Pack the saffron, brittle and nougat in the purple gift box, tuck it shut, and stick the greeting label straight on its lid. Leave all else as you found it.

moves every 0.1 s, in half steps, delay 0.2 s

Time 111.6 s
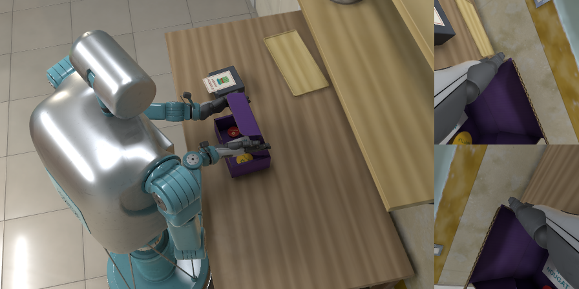C558 R510836478540485590587536467031t556604574i527643597m505655600e467831374 L505836493584485447446464424031t555396574i527356596m506344598e380827494

R479518503509496480500m495495505 L484520482503504478500m494508509e504512451
R479520503509496480500m495495505 L483522484504504476500
R479522503509494480500m495493506 L485522484504504476500m494509510
R479520503509494480500 L488522483503504478500
R481522504509494480500m495493506 L488522483503504478500i500501502m493510511
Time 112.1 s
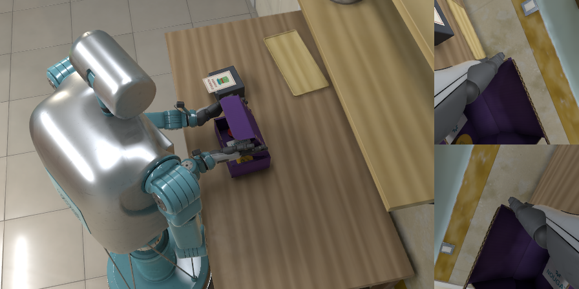C558 R505840477537475589592523468031t556604574i527643597m505655600e468831376 L501840491580474446441478422031t555396574i527356596m506344598e381830483

R485522504508494483500m494494504 L491524485502506482500m493511512
R488522505506494491500m494493505 L495524486501506488500
R494516507505494497500m494495503 L499516487i500500501m493512512
Rm492494504 Lm493512512
Rm491494505 Lm492512512
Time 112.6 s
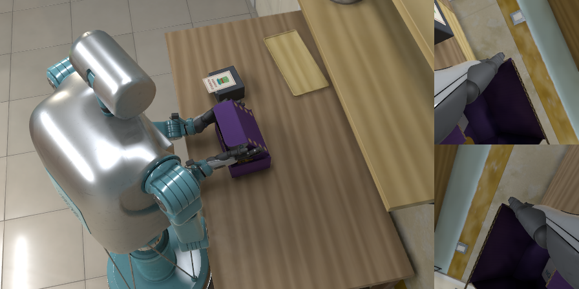C558 R501845476532464588595508469030t556604574i527643597m507654600e469831382 L497845490575464445439493421030t555396574i527357597m506345600e387831476

Rm490494506
Rm490494506 Li500501500
R497500505501494515500m489493507 L502500490491508510500i500500499m491511510
R495496503498494524500 L500496490487508519500
R493494502497494528500i499499501m488493508 L499496487487508521500
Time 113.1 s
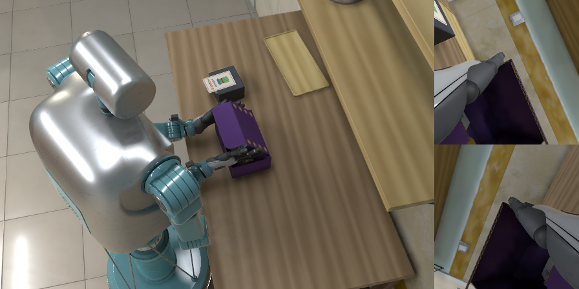C558 R501845476532464588595509469030t556604574i527644596m508654598e469831381 L497845490576465446439490421028t555396574i527358599m506347603e385831477

R495498503498492526500m487493508 L499498487487510521500i500498497m490509509
R496500501498488526500m486492509 L498500491488514522500
R494502499495482528500 L496502493490518522500i501498496m488508508
R493506494493478527500t499501500 L495504495492522523500i501498496m487508508
R494508492494474525500m485491509 L492506498492528523500i501498495m486508508
